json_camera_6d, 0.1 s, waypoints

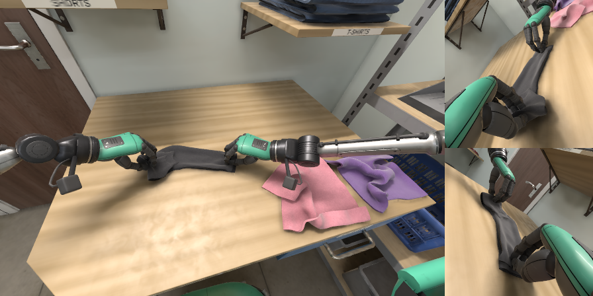R 26 42 532, -50 44 75, -79 -59 -19, 0, tips 15 45 122, 21 56 126, 4 54 125, -13 49 122, -27 51 109. L -212 48 484, 18 53 83, -76 61 -22, 4, tips 15 -38 123, 21 -57 125, 4 -57 125, -13 -53 122, -28 -54 109. Base. Head -12 36. Camera 1233, 4 -68 -73
{"right": {"position": [0.026, 0.042, 0.532], "rotation": [-0.358, 0.681, -0.639, -0.788, -0.588, -0.185], "gripper": 0.000, "thumb": [0.015, 0.045, 0.122], "index": [0.021, 0.056, 0.126], "middle": [0.004, 0.054, 0.125], "ring": [-0.013, 0.049, 0.122], "little": [-0.027, 0.051, 0.109]}, "left": {"position": [-0.212, 0.048, 0.484], "rotation": [0.621, 0.593, -0.514, -0.763, 0.606, -0.223], "gripper": 0.004, "thumb": [0.015, -0.038, 0.123], "index": [0.021, -0.057, 0.125], "middle": [0.004, -0.057, 0.125], "ring": [-0.013, -0.053, 0.122], "little": [-0.028, -0.054, 0.109]}, "base": [0.000, 0.000, 0.000], "head": [-0.211, 0.630]}

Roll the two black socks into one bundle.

{"right": {"position": [0.027, 0.045, 0.535], "rotation": [-0.373, 0.672, -0.640, -0.783, -0.598, -0.172], "gripper": 0.000, "thumb": [0.015, 0.038, 0.125], "index": [0.021, 0.055, 0.126], "middle": [0.004, 0.054, 0.125], "ring": [-0.013, 0.049, 0.122], "little": [-0.028, 0.051, 0.109]}, "left": {"position": [-0.205, 0.038, 0.480], "rotation": [0.600, 0.604, -0.524, -0.800, 0.467, -0.377], "gripper": 0.000, "thumb": [0.017, -0.050, 0.119], "index": [0.020, -0.048, 0.122], "middle": [0.004, -0.053, 0.123], "ring": [-0.013, -0.052, 0.122], "little": [-0.028, -0.053, 0.109]}, "base": [0.000, -0.001, 0.000], "head": [-0.205, 0.614]}
